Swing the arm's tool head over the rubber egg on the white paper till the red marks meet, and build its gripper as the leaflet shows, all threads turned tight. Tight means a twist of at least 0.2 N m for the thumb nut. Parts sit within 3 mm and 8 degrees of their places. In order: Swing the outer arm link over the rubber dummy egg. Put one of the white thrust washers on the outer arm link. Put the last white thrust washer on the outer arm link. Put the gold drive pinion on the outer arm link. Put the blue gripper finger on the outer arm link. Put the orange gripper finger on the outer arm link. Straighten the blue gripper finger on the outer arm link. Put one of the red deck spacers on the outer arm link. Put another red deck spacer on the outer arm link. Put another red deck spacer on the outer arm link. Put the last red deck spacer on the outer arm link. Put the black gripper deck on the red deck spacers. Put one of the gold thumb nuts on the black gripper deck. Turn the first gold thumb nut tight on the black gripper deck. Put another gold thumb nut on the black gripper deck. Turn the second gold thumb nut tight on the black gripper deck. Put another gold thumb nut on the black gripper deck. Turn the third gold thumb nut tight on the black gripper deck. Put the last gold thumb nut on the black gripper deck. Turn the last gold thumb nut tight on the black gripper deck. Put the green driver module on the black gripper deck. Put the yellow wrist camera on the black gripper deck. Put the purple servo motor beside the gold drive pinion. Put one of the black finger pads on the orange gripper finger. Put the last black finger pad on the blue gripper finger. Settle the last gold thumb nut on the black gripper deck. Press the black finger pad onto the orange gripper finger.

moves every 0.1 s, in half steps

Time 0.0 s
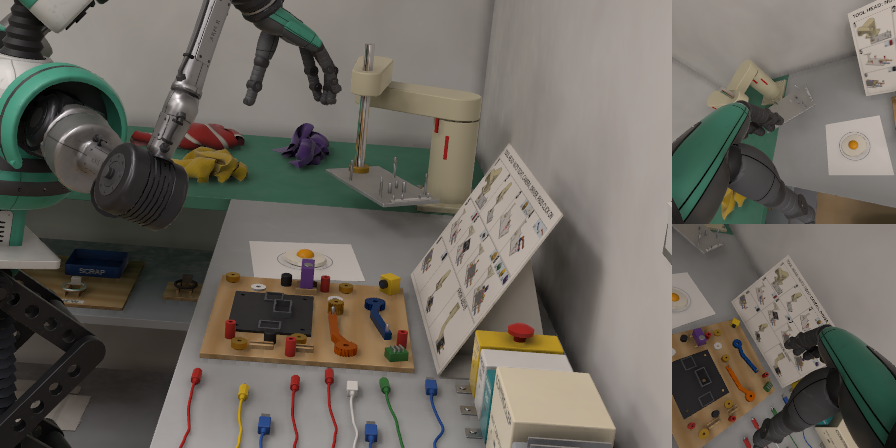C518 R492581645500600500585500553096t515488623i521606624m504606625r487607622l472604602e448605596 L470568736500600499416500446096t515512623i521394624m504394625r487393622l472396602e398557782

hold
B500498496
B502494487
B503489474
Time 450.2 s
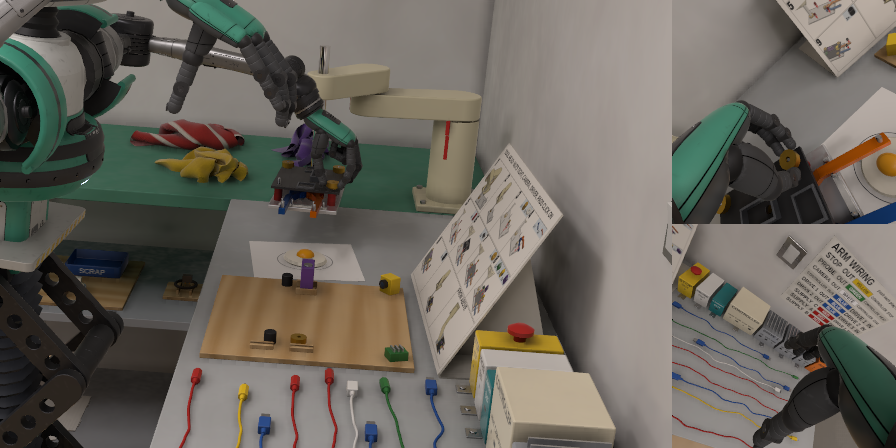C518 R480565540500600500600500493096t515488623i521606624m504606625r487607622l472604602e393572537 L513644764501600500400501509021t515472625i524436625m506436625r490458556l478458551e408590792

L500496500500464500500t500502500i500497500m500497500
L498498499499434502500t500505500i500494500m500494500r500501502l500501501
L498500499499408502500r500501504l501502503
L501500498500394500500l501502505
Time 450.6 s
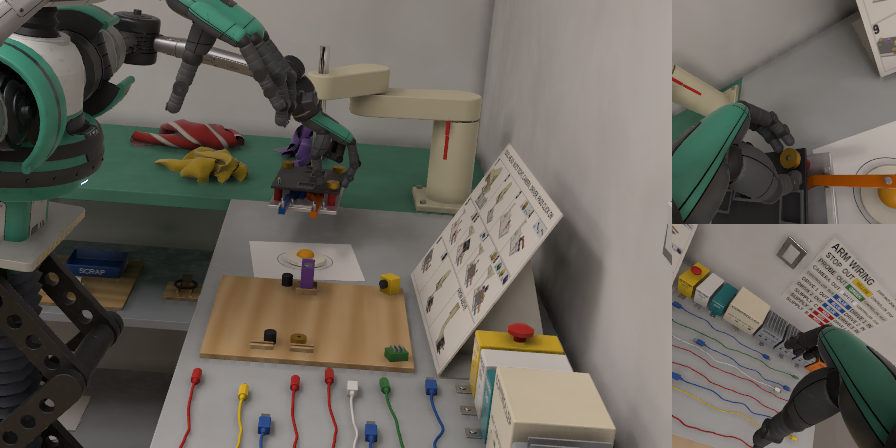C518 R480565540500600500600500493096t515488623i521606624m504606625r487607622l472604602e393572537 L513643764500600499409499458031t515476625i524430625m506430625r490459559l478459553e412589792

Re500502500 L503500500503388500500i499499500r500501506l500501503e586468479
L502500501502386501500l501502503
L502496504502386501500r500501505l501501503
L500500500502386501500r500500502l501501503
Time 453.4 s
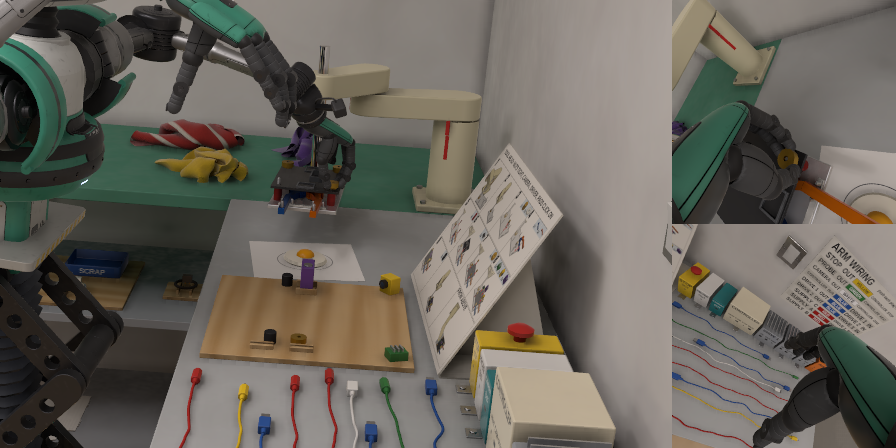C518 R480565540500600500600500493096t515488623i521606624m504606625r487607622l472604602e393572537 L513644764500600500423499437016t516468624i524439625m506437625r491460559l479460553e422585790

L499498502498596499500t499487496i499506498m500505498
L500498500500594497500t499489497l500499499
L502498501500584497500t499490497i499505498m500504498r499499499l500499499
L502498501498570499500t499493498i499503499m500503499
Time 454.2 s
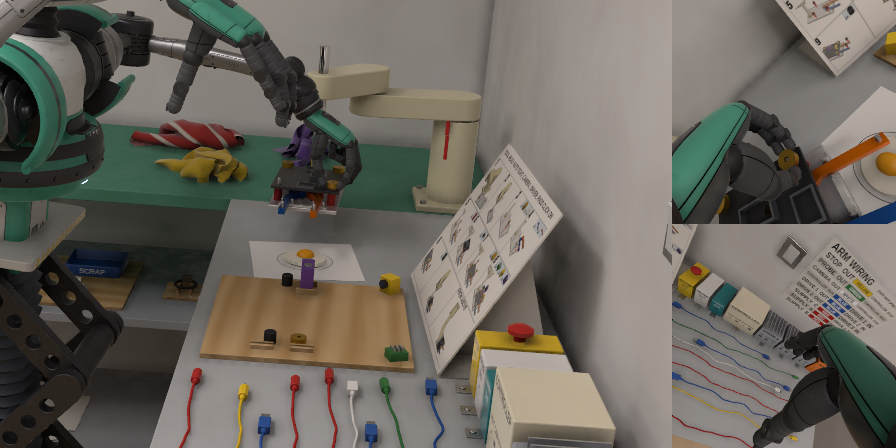C518 R480565540500600500600500493096t515488623i521606624m504606625r487607622l472604602e393572537 L513644764501600500400501509020t516471624i524437625m506435625r491459557l478459552e408590792

L502496501500464500500t499501500i500497500m500497500
L500498500499434502500t499505499i500493500m500494500r500500502l501500501
L498500499499410502500t499506499m500496500r499500504l501502503
L500500500500398500500t499504500r499501504l501501505
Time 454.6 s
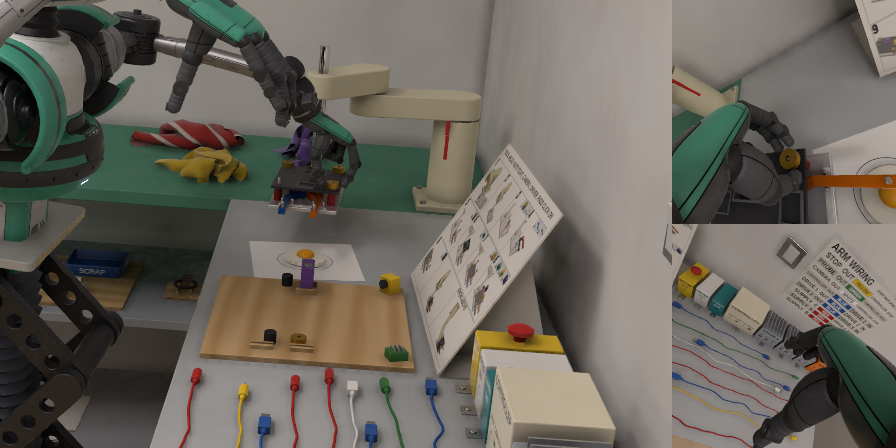C518 R480565540500600500600500493096t515488623i521606624m504606625r487607622l472604602e393572537 L513644764500600499409500459030t515476624i524431625m506430625r491460559l479461554e412588792

Re500502500 L501500498502392501500i500498500m500499500r499500506l500501504e582470481
L501500498502388501500m500499501r500500504l500500503
L503496503503386500500r500499503
L500502500502386501500r500500502l500500502e604470452
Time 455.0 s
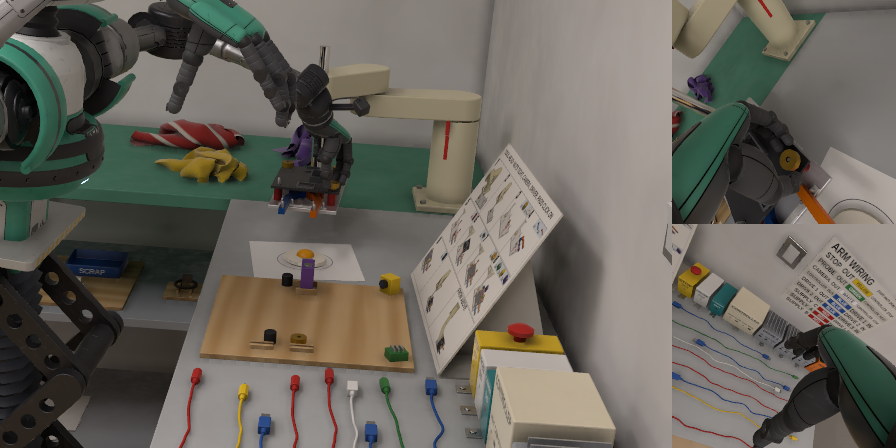C518 R480565540500600500600500493096t515488623i521606624m504606625r487607622l472604602e393572537 L513644764502600499466499406032t515477624i524430625m506429626r490460564l479461558e430583787

L500500500500386503500r500500502
L500498500500388503500t500498500i500501500m500503499
L500498500500398503500t500495500i500504500m500506499
L500500500500412503500m500505500
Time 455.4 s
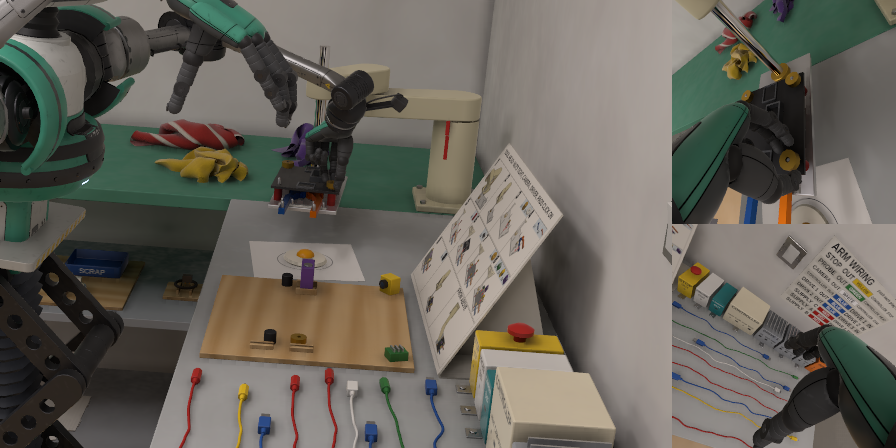C518 R480565540500600500600500493096t515488623i521606624m504606625r487607622l472604602e394572537 L513644764501600499542499409026t515474624i524432625m506433625r490460566l478461559e446580777

L498502499500446503500t500496500i500504500m500504500
L498502499502480501500t500496500i500504500m500504500
Li500504500m500503500
L499500502500504500500t500496499i500501500m500502499
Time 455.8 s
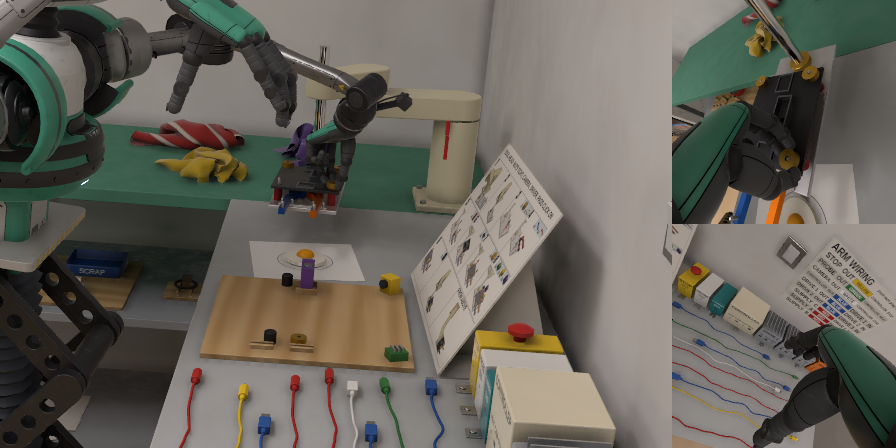C518 R480565540500600500600500493096t515488623i521606624m504606625r487607622l472604602e394572537 L513644764501600500556499417020t515471625i524436625m506436625r490460566l478461559e450581773

L499500502500526500500t501485495i499505498m500506497r500500498l500500498
L499500502500552500500t502476491i498509497m499510495r500500497l501500497
L499500502500574500500t502479492i499508497m499509496e459488533
L499498502500588500500i499509497m499510496r500500497l501499497
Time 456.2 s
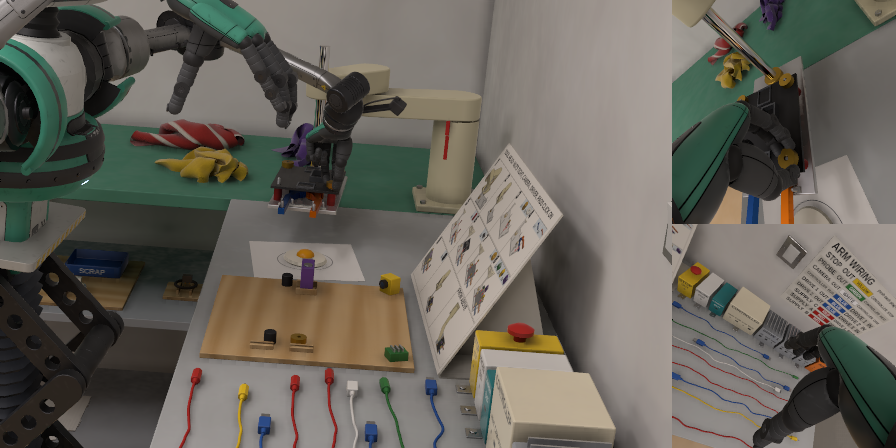C518 R480565540500600500600500493096t515488623i521606624m504606625r487607622l472604602e393572537 L513644763500600500518500402016t516469623i523437624m505437624r490460563l479461556e445580777

L499498502500594500500t501480494r500500497
L499498502500596500500t500481494i499508498l500500498
L499498502498596499500m500509497r500500497l500500498
L500498500500596497500t499482494i499507498m501508497l500500498
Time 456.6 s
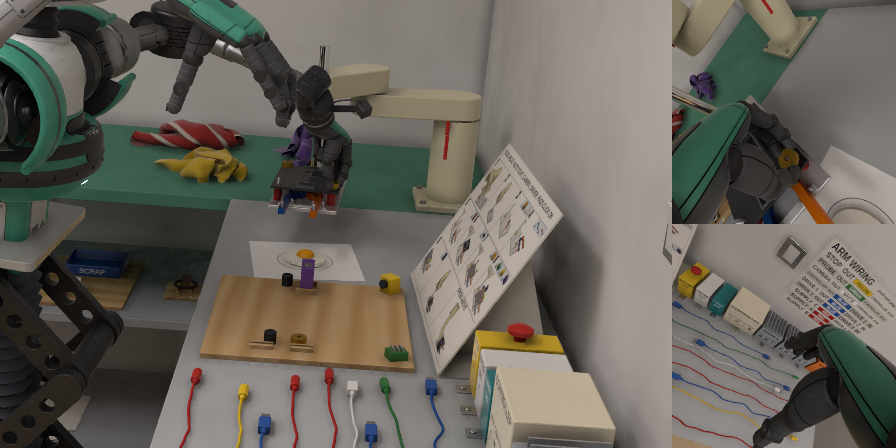C518 R480565540500600500600500493096t515488623i521606624m504606625r487607622l472604602e393572537 L513644764500600499451499413016t516469624i524437625m505438624r490460560l479460554e431582786

L500498500500596497500t499483495i499506498m501507498r500499497l500499498
L500498500501596498500t499485496m500506498l500499498
L500498500500596500500t499486496i499505499
L500500500498596499500t499488496i499504499m500506498r499499499l500499499
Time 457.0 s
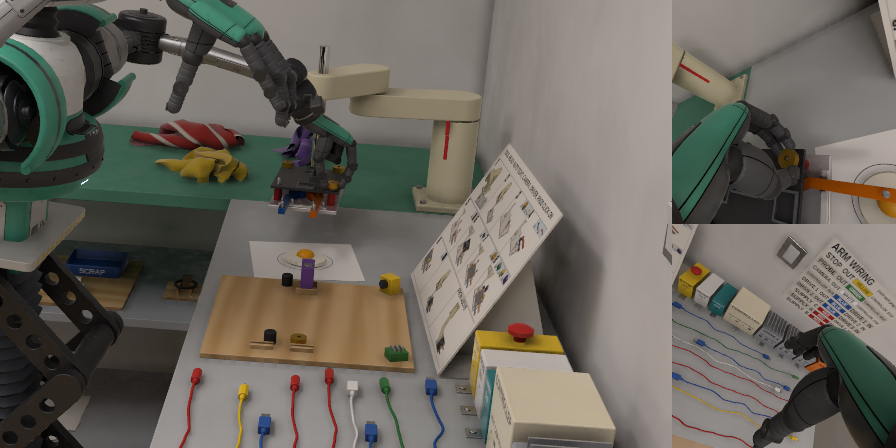C518 R480565540500600500600500493096t515488623i521606624m504606625r487607622l472604602e394572537 L513644764499600500406499465017t515469624i523437625m506437625r490459557l478459552e415588791

L502500501498586496500t499489497
L502498501498574496500t499492497i500503499m500504498r500499499
L502498501498548499500t500497499i500501499m500502499
L502498501498520499500t501500500i500499500m499500500r501501501l500501500
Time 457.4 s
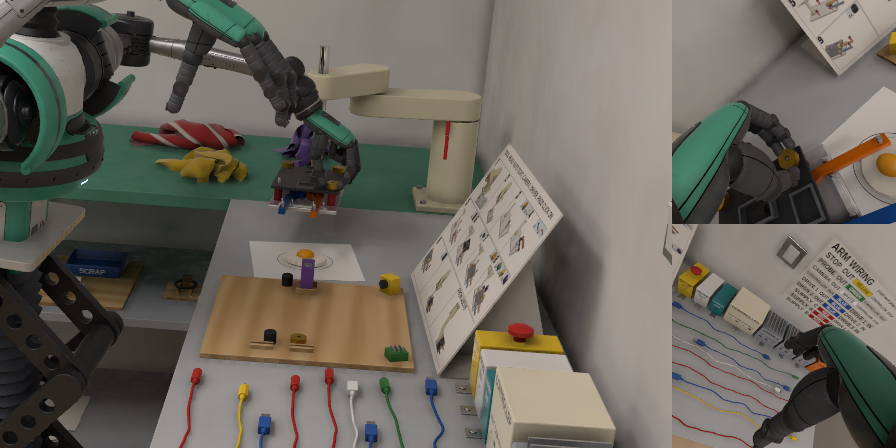C518 R480565540500600500600500493096t515488623i521606624m504606625r487607622l472604602e393572537 L513644764500600500400500509019t515471624i524437625m506437625r490458557l478459551e408590792

Lt500501500m500499500r500501501
L500496500500494500500t500501500i500498500m500497500
L500496500500468500500t499501500i500497500m500497500
L500498500500438500500t499505500i500494500m500494500r500500501l501500501
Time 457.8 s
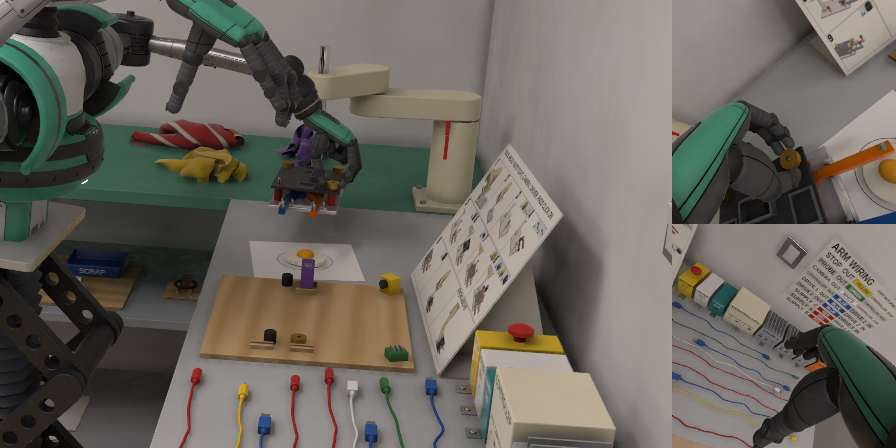C518 R480565540500600500600500493096t515488623i521606624m504606625r487607622l472604602e393572537 L513644764500600499400500494023t515472624i523434625m506434625r490459557l478459551e408590792

L500500497500414500500r500500502l501502502
L501500498500398500500m500496500r500499505l501501505
Re500502500 L501498498502390501500r500500504l500501504e581470482
L503498500502388501500
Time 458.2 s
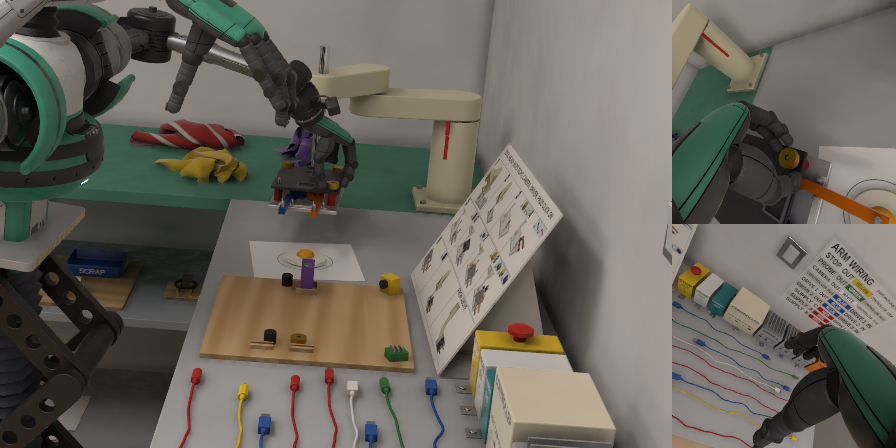C518 R480564540500600500600500493096t515488623i521606624m504606625r487607622l472604602e394572537 L513644764501600499430500428032t515477624i523430625m506430625r490459562l479461556e419586790

L503496503502388501500r500500502l500500502
L500502500500386503500e600468454
L500500500502386501500r500500502
L500498500503388503500r499500502l500500502
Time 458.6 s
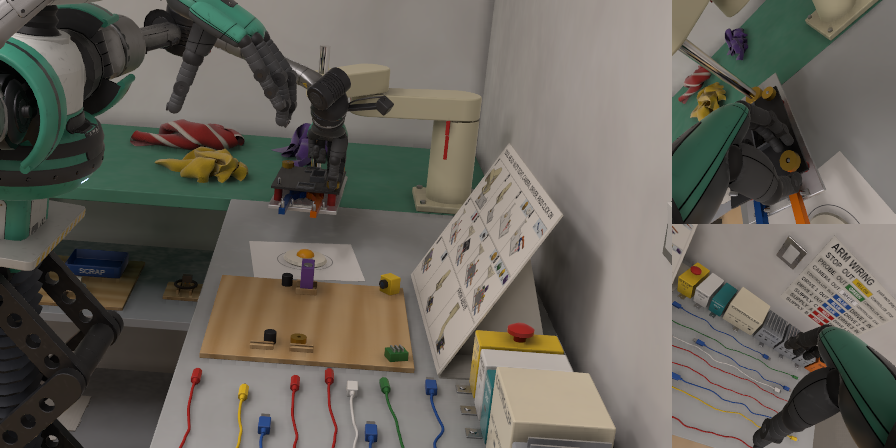C518 R480565540500600500600500493096t515488623i521606624m504606625r487607622l472604602e394572537 L513644764502600499505499400032t515477624i523430625m506429625r490459564l479461557e439580782

L498500499500398503500
L498500499500412503500e552496458
L500500500500442503500r500501501l501500501
hold
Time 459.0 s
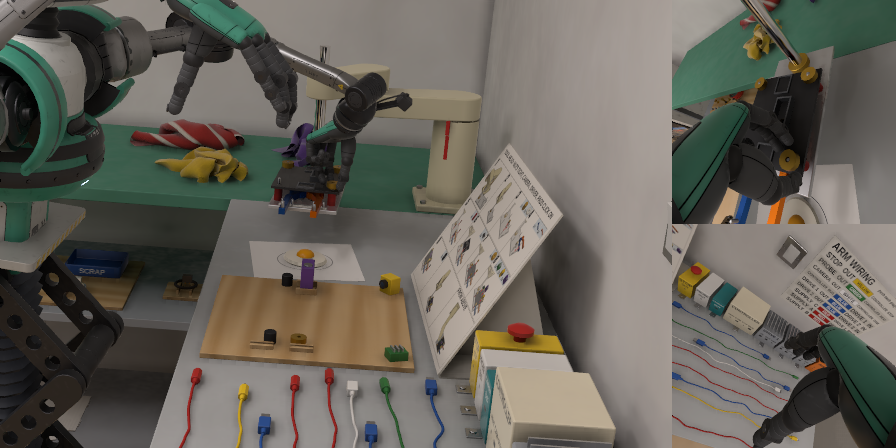C518 R480565540500600500600500493096t515488623i521606624m504606625r487607622l472604602e394572537 L513644764500600500556500417032t515477624i523430625m506429625r490459566l479461559e450580773

hold
L497498500
Lt500498500m500501500
L500502500t500495500i500503500m500505500
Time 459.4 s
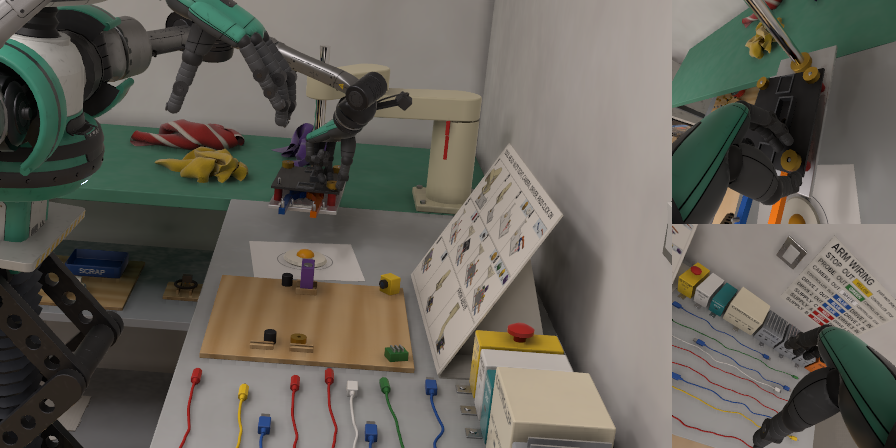C518 R480565540500600500600500493096t515488623i521606624m504606625r487607622l472604602e394572537 L513644764500600500555500417031t515476624i523430625m506430625r490460566l479461559e450580773

L500504500
Lt500495500m500505500
Lt500496500i500503500m500504500
Lt500499500i500503500
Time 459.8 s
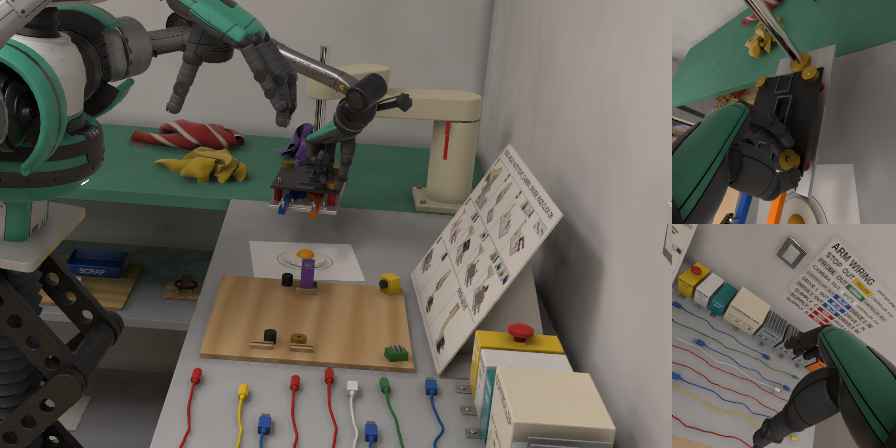C518 R480565540500600500600500493096t515488623i521606624m504606625r487607622l472604602e394572537 L513644764500600500555500417022t515472625i523434625m506436625r490460566l479461559e451580773

Lt500501500i500503501
L500500500500522500500i500503501
L500500500498550499500t501493498i500501499m500502499
L497500500498574499500t501485496i499504498m500506498r500500497l500500498
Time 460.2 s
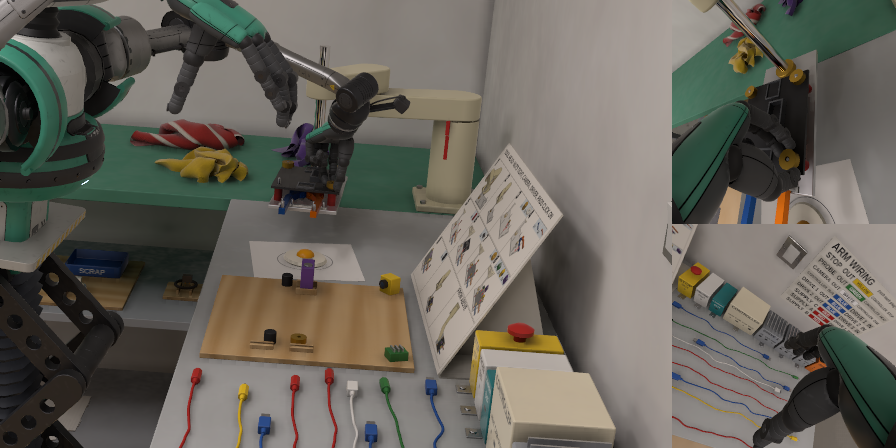C518 R480565540500600500600500494096t515488623i521606624m504606625r487607622l472604602e394572537 L513644764501600499534499406019t515471624i523436625m506437625r490460566l479461559e448580775

L497498500500586500500t502480494i499506497m500509496
L499498502501592498500t501480494i499508498m500509497r500500497l501500497
L500498500501594498500t500480493m500509496r500500497l501499497
L500498500500596500500t500481494
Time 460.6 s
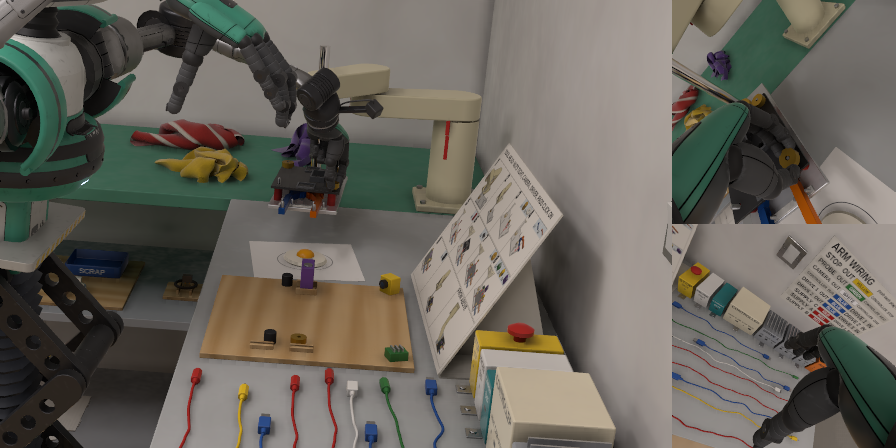C518 R480565540500600500600500493096t515488623i521606624m504606625r487607622l472604602e394572537 L513644764500600500468500405016t516468624i524437625m506438625r490460562l479460556e435581784

L500498500500594500500t500484495i499507498r500500497l500500498
L500498500498594499500t499485495i499506498m500508497r500500497l500500498
L500498500498594499500t499487496i499505498m500506497l500500498
L498498499500596497500t499488497m500506498r500499497l500499498
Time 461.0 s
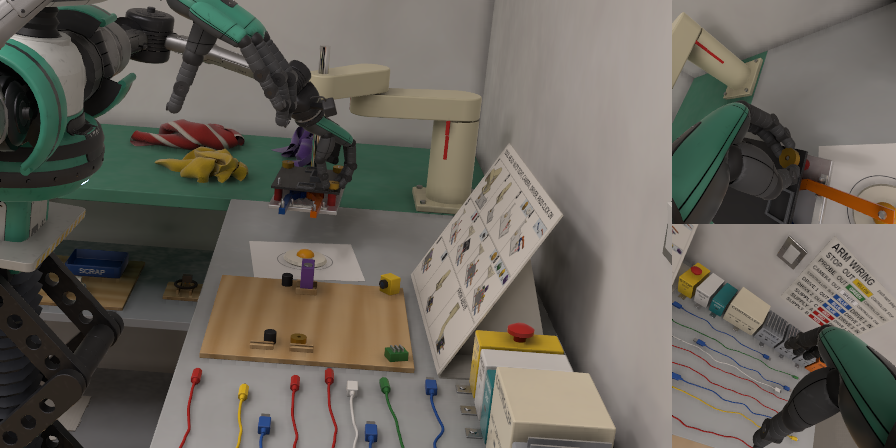C518 R480565540500600500600500493096t515488623i521606624m504606625r487607622l472604602e394572537 L513644764500600500415500448016t516468624i524436625m506438625r490460559l479460553e418587791

L498498499500594497500t499489497i499504499l500499498
L500498500498586499500
L500498500498574499500t499491497m500506497r500499499
L501498498498548499500t500496499i500502499m500503499
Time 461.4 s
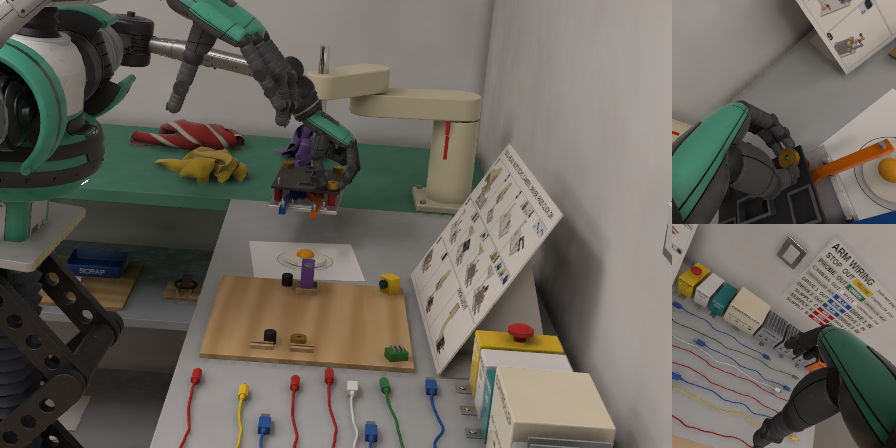C518 R480565540500600500600500493096t515488623i521606624m504606625r487607622l472604602e394572537 L513644764501600500400501504017t515468624i523436625m506437625r490459557l478459552e408590792

L501498498498522499500t501500500i500500499m500499500r500500501l500500501
L500496500t500501500i500499500
L498494499500496500500t500501500i500497500m500498500
L498496499500470500500t500502500m500498500
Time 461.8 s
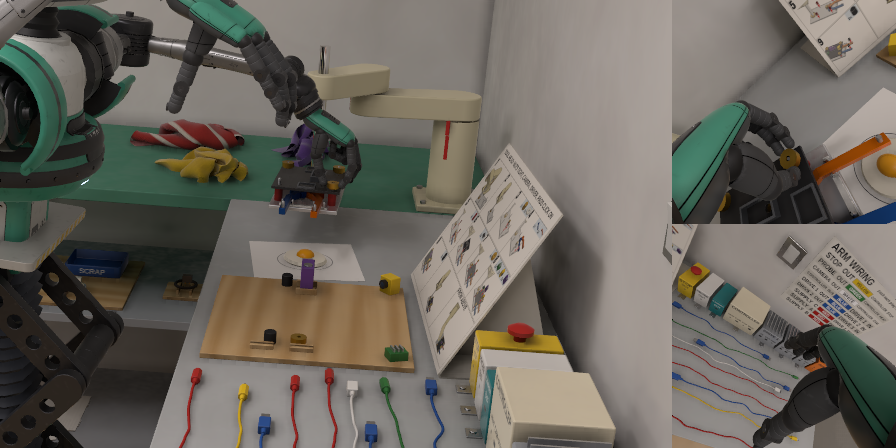C518 R480565540500600500600500493096t515488623i521606624m504606625r487607622l472604602e394572537 L513644764501600500400501506021t515471624i524434625m506435626r490459558l478459553e408590792

L498498499499440502500t500504500i500495500m500495500
L500500500499416502500t500506500m500494500r500501503l501502503
L501500498502400501500r500502503l501501504
Re500502500 L503500500502392501500i500499501m500498500r500501506e581470482
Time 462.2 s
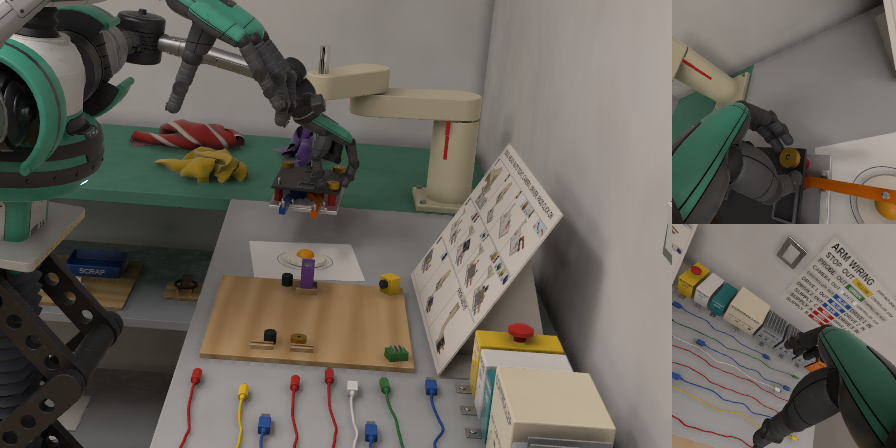C518 R480564540500600500600500493096t515488623i521606624m504606625r487607622l472604602e394572537 L513644763500600499416499445032t515476624i524430625m506429626r490461561l479461556e414588792

L502500501502388501500l500500502
L502496504502386501500l500500502
L500502500502386501500r500500502e602468455
L500500500502386501500r500499502l500500502
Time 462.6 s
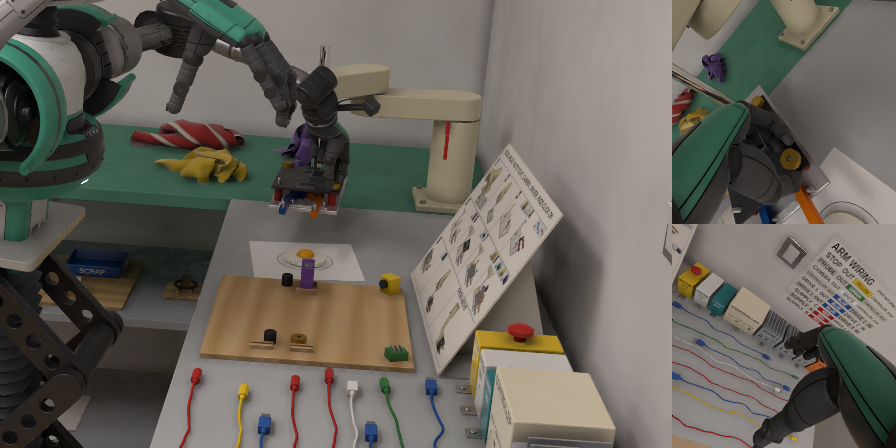C518 R480565540500600500600500493096t515488623i521606624m504606625r487607622l472604602e394572537 L513644764502600499483499401032t515477624i524430626m506429626r490461565l479461558e434581785

L500498500502388504500t500499500i500502500m500502500l500500502
L500500500502396504500t500495500i500506500m500505500
L500500500500410503500m500505500
L498500499499440502500t500496500i500506500m501505500e531498474
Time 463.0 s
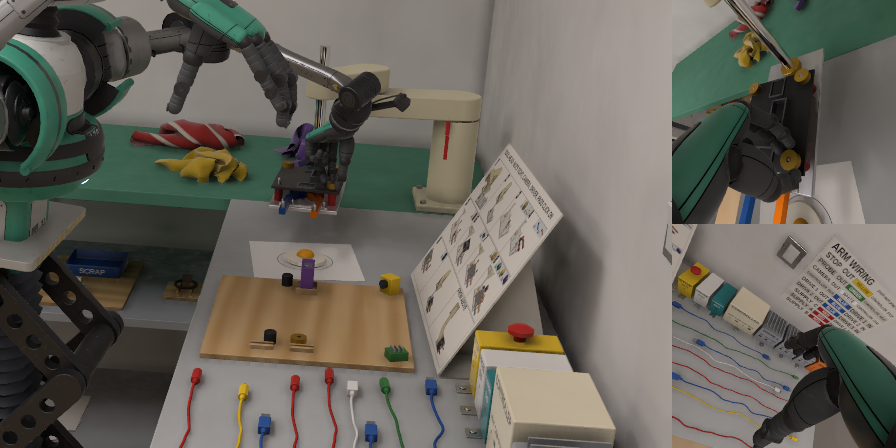C518 R480565540500600500600500493096t515488623i521606624m504606625r487607622l472604602e394572537 L513644764501600499551499414024t515473624i524435626m506434626r490460566l478461560e448580775

L497502500500474500500t500496500m501505500
L499502502t500496499i500503499m500502499
Lt501488497i499506498m499505498r500500497l501500498
L500500500499520502500t501483494i499508497m499507496
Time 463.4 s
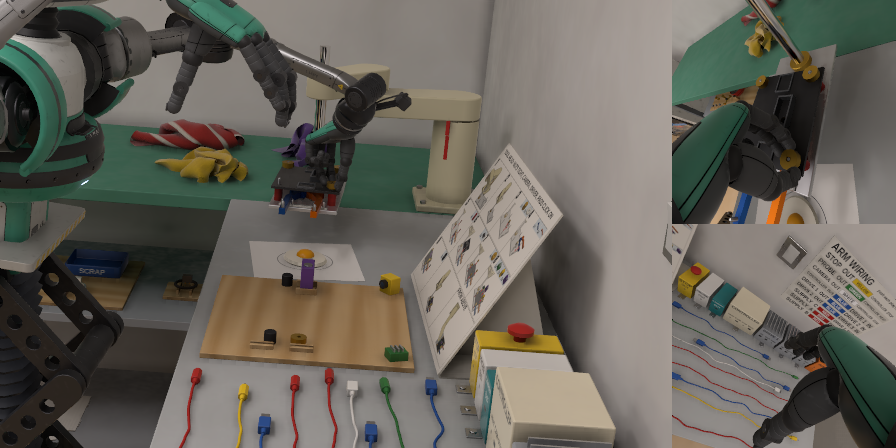C518 R480565540500600500600500493096t515488623i521606624m504606625r487607622l472604602e394572537 L513644764501600500555499416018t516470624i524438625m506437625r490460565l479461559e450580773

L500500500499548502500t501484495m500506497r500500497l501500497
L499498502500572500500i499509498m500507498r500500497l501500497
L499498502501586498500t501484496r500500497
L499498502501592498500t501483495i498509497m500507497r500500497l500500498
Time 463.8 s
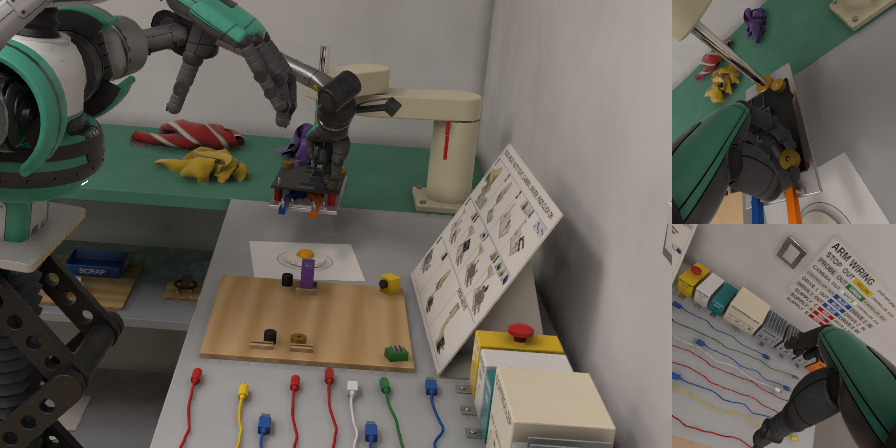C518 R480565540500600500600500493096t515488623i521606624m504606625r487607622l472604602e394572537 L513644764501600500504500400016t516470624i524439625m506438625r490460561l479461555e443580779

L498498499500594500500t501485495i498508497m500506497r500500497l500500498
L498500499500596500500t500487496i499506498m500504498l500500498
L498498499498596499500t500490497i499505498r500499497l500499498
L498498499498594499500i499506498l500499498
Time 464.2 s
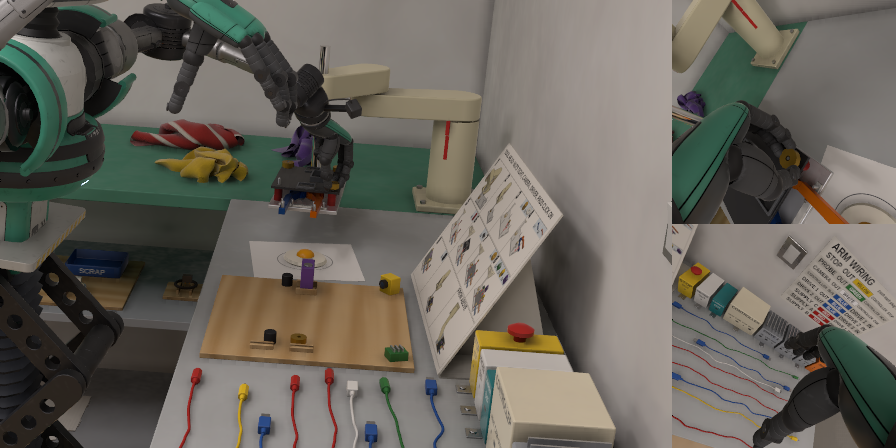C518 R480565540500600500600500494096t515488623i521606624m504606625r487607622l472604602e394572537 L513644764500600499439499421017t516469624i524437625m506437625r491459558l479460553e427584788

L498498499498594499500
L498498499500596497500t499490497i499507498r499499499l500499499
L498498499500596497500t499489497r499499499l500499499
L498498499498586499500m500506498
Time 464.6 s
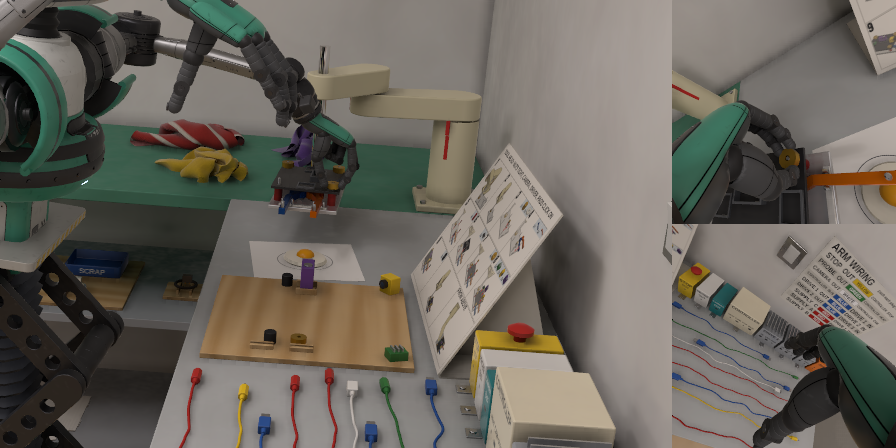C518 R480565541500600500600500493096t515488623i521606624m504606625r487607622l472604602e394572537 L513644764500600500402500478017t515469624i524438625m506437625r490458557l478459551e411589792

L500498500498574499500t500491498m500506498r500499499
L500498500498552499500t500496499i499503499m500503499
L500498500498526499500t501500500i500499500m500499500r500500501
Lt500501500i500498500r500501501
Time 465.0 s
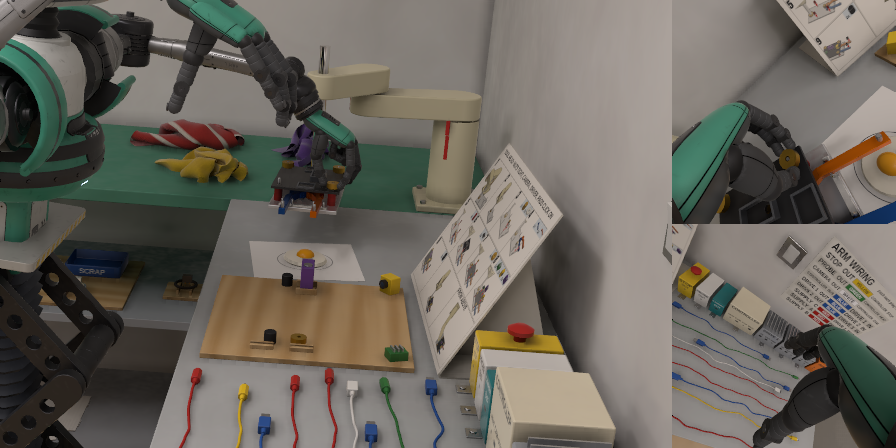C518 R480565540500600500600500493096t515488623i521606624m504606625r487607622l472604602e394572537 L513644764501600500400501510019t515471624i524437625m506436625r490458557l478458551e408590792

L498496499499496502500t500501500i500498500m500498500
L500496500499472502500t500502500i500498500m500498500
L500496500500442500500t500504500i500496500m500496500
L498498499500418500500t500505500i500495500m500495500r500501502l500500503
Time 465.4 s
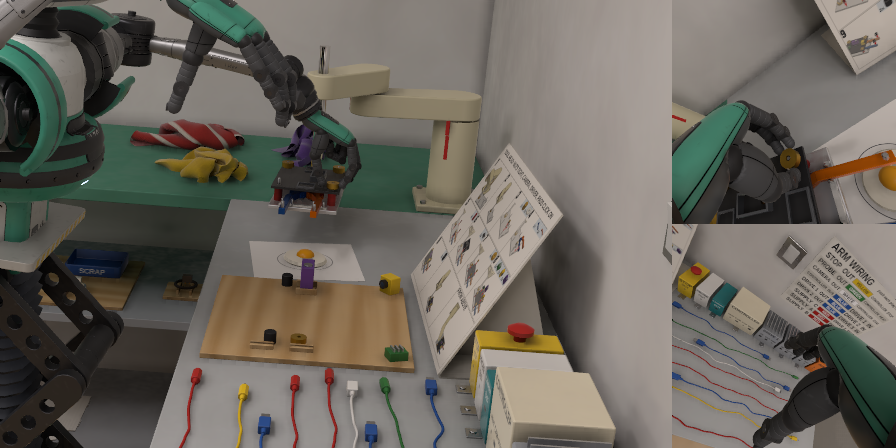C518 R480565540500600500600500493096t515488623i521606624m504606625r487607622l472604602e394572537 L513644764500600499402500482025t515473624i524433625m506433625r490459557l478459551e409589792

L501498498500402500500r500501506l500501503
Re502500501 L503500500500392500500i500497500l501502506e578470483
Re494496500 L503500500502388501500t500501500
L502496504502386501500r500500502l500500503
